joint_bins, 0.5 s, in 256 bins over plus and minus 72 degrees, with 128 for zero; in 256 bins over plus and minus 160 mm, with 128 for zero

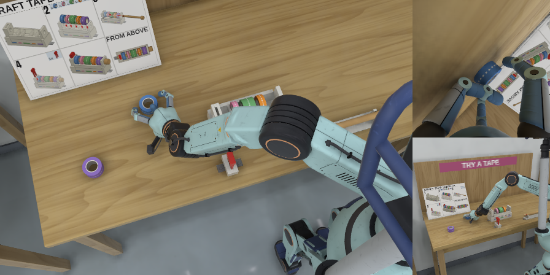R joints -51 60 83 -117 34 138, 522 512 7, 76 24 -61, 57 19 80, 72, tips 0 28 102, 45 26 147, -45 26 147. Torso joints 292. Base. Camera -21 514 1189, 32 -11 -94, -29 -96 1

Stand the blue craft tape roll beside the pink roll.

128 128 128 128 128 128 71 128 128 128 114 121 128 141 120 128 128 128 128 128
